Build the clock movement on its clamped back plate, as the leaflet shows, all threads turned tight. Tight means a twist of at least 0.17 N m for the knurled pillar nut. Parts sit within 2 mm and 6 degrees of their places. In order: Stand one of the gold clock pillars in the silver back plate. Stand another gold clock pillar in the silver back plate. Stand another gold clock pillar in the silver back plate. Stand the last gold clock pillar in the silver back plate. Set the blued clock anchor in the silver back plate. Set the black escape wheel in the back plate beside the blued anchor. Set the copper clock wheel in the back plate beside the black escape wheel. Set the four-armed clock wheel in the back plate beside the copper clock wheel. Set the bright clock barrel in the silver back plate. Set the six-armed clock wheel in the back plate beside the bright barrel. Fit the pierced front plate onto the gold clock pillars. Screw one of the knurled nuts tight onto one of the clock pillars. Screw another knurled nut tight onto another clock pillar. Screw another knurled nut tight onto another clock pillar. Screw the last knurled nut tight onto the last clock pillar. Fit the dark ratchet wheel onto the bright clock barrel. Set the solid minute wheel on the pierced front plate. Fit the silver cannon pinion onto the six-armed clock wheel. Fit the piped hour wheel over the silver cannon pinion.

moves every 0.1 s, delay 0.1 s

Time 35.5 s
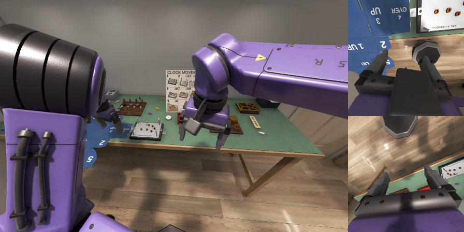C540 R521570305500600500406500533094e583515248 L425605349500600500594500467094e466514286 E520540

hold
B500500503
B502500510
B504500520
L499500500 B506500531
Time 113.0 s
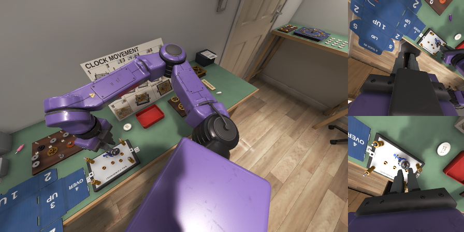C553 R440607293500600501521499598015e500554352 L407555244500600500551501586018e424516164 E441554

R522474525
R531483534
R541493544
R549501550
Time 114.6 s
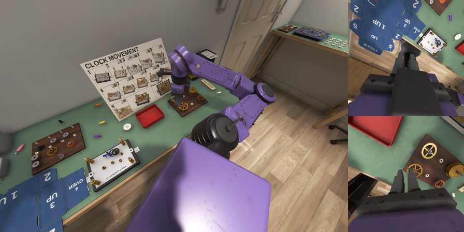C553 R510608353499600499521501598015e585581335 L407555244500600500551500586018e424516164 E441554

R567511547
R561510544
R552509537
R542508531
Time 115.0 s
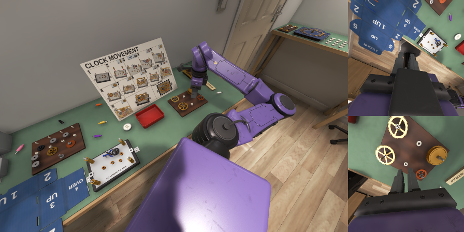C553 R531611368499600500521501598015e594581320 L407555244500600500551500586018e424516164 E441554

R531506523
R521505515
R511503508
hold
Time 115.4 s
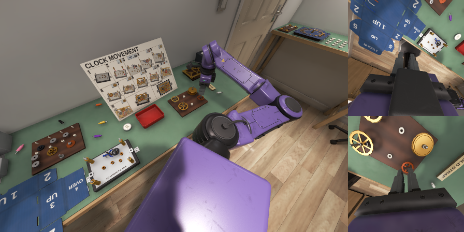C553 R541613376500600500521500598015e596580316 L407555244500600500551501586018e424516164 E441554

R501500502
hold
hold
hold
hold
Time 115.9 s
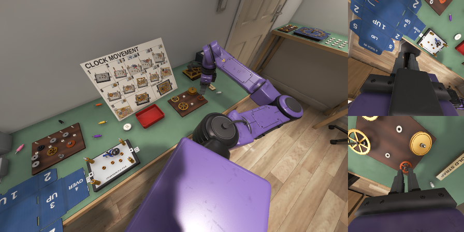C553 R542613376500600500521500598015e597580316 L407555244500600500551501586018e424516164 E441554

R500501499
R500502500
R500505500
R500508500
R500511500
R500512500
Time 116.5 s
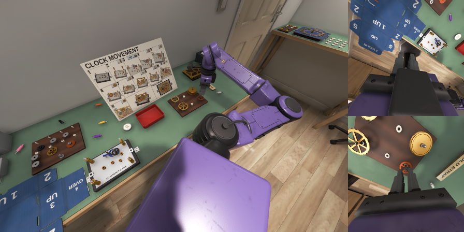C553 R542615376500600500521500598015e597580316 L407555244500600500551501586018e424516164 E441554

R500512500
R500511500
R500509500
R500506500
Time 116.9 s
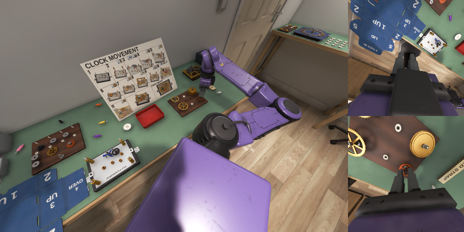C553 R542619376500600500521500598015e597582315 L407555244500600500551501586018e424516164 E441554

hold
R500501500
hold
R500500500500500500486
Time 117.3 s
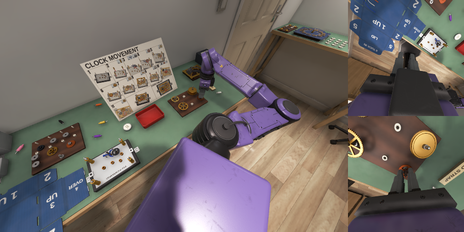C553 R542620376500600500521500598015e597583315 L407555244500600500551501586018e424516164 E441554

hold
hold
R500500500
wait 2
R500497500
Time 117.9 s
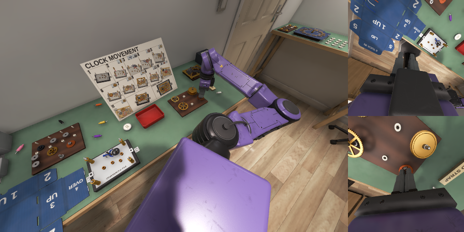C553 R542620376500600500521500598006e597583315 L407555244500600500551501586018e424516164 E441554

R500492500
R500484500
R500476500
R498469498
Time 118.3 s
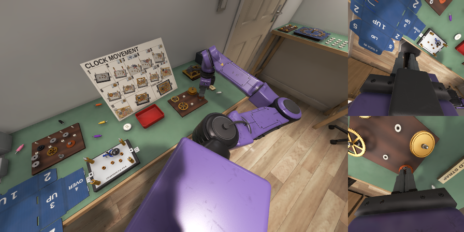C553 R542617376500600500521500598006e597582316 L407555244500600499551501586018e424516164 E441554

R494463496
R486463492
R477465487
R466473479
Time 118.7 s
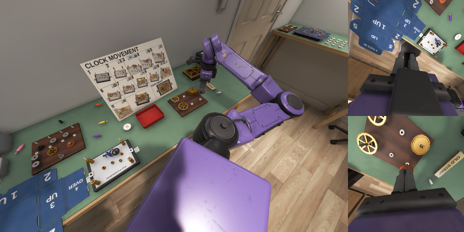C553 R539606375500600500521500598006e596577318 L407555244500600499551501586018e424516164 E441554

R456482472
R446492463
R439499457
R436503452
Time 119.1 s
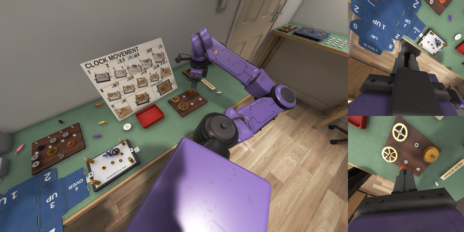C553 R524600365500600501521499598006e593575325 L407555244500600499551501586018e424516164 E441554

R435504449
R436504445
R437504443
R438503442
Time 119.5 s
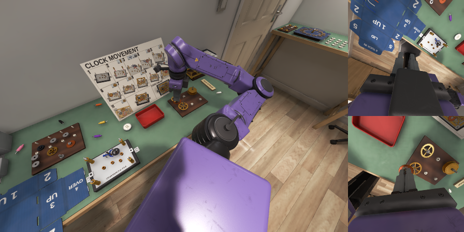C553 R503601348501600501521499598006e582577338 L407555244500600499551501586018e424516164 E441554

R439502441
R440502440
R440502439
R441502438
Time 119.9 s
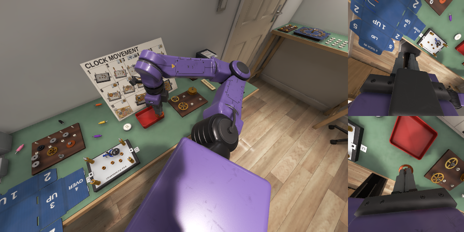C553 R485602331501600501521499598006e562570353 L407555244500600499551501586018e424516164 E441554

R441504438e412467516
R441507440
R442510442
R447513448
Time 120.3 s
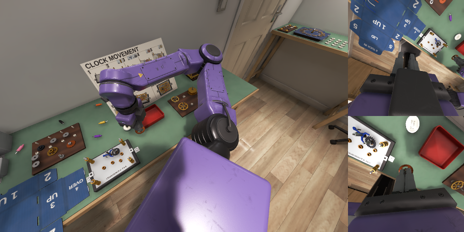C553 R464604309501600501521498598006e533557360 L407555244500600499551501586018e424516164 E441554

R455516455
R464518465
R473518474
R482516484
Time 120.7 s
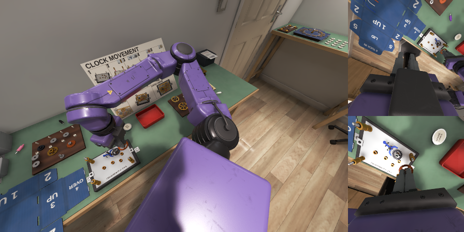C553 R450609295501600501521499598006e509555356 L407555244500600499551501586018e424516164 E441554

R490514491
R495511496
R498507499
R499504500
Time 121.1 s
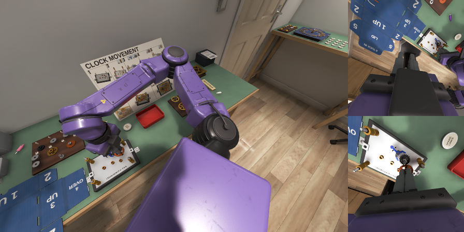C553 R446613291500600500521500598006e502556354 L407555244500600499551501586018e424516164 E441554

hold
hold
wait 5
R500501500
R500502500
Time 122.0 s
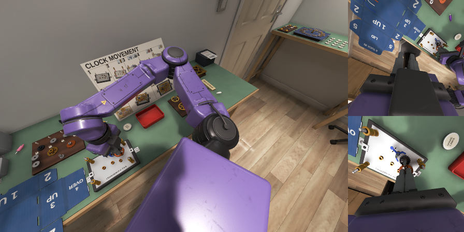C553 R446614291500600500521500598006e502557354 L407555244500600500551501586018e424516164 E441554

R500504500
R500505500
R500506500
R500506500
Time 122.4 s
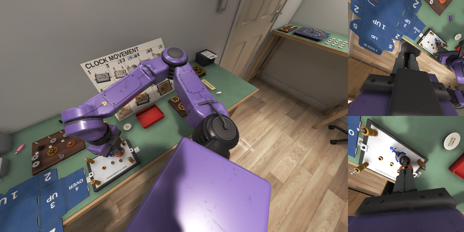C553 R446615291500600500521500598006e502557354 L407555244500600500551501586018e424516164 E441554

R500506500
R500505500500500501500
hold
hold
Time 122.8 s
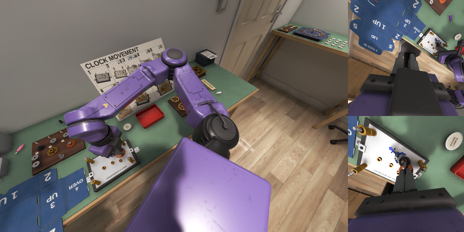C553 R446617291500600500521500598006e501558354 L407555244500600500551501586018e424516164 E441554

R500501500
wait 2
R500501500500500500510
R500501500500500500508
R500500500
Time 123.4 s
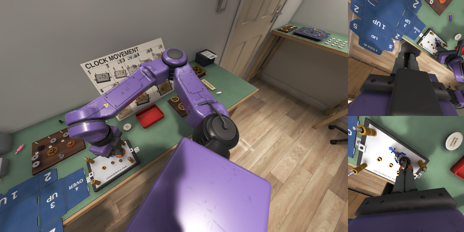C553 R446617291499600500521500598007e502559354 L407555244500600500551501586018e424516164 E441554

hold
hold
hold
R500497500
R500494500
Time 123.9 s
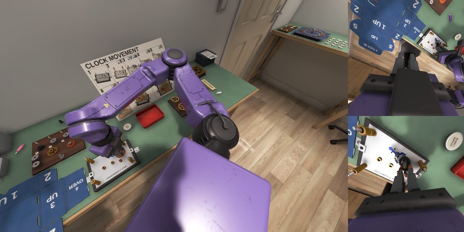C553 R446617291499600500521500598014e502558354 L407555244500600500551501586018e424516164 E441554

R500488500
R500482500
R502475503
R506472508
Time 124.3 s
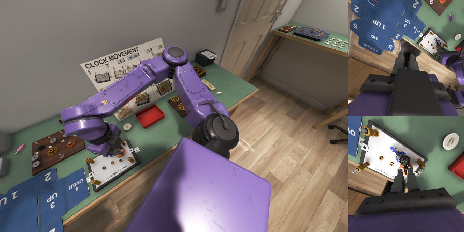C553 R446613291499600500521500598014e502557354 L407555244500600500551501586018e424516164 E441554

R512472517
R520475526
R527482537
R535491547e560508513
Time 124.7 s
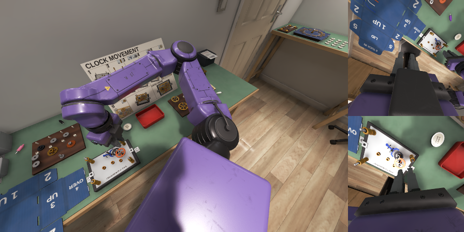C553 R450604297499600500521500598014e509553356 L407555244500600500551500586018e424516164 E441554

R541500556e573517512
R545507562
R548510565
R549511566
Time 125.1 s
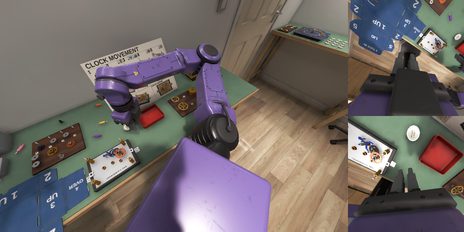C553 R463604316499600500521501598014e531557360 L407555244500600500551500586018e424516164 E441554

R550512566
R550512567
R550512567
R549511567
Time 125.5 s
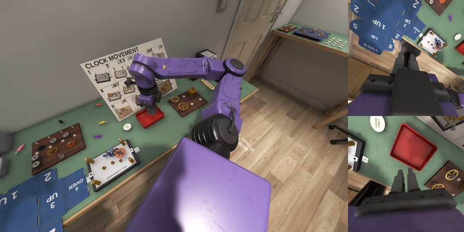C553 R479607338498600499521501598014e558568355 L407555244500600500551500586018e424516164 E441554

R548511565
R546511562501500498500
R541510555
R534509547e518502485
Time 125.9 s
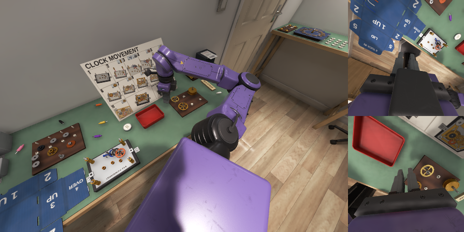C553 R494611359499600499521501598014e573577346 L407555244500600500551500586018e424516164 E441554

R526507536
R519506525
R512504515
R506502508
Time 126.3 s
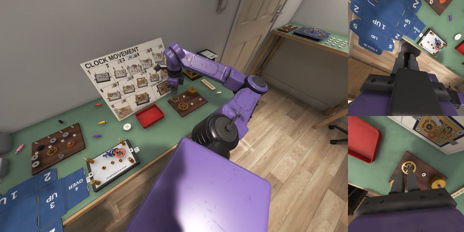C553 R503613371500600500521500598014e579578342 L407555244500600500551501586018e424516164 E441554

hold
hold
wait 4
R500501500
R499502500
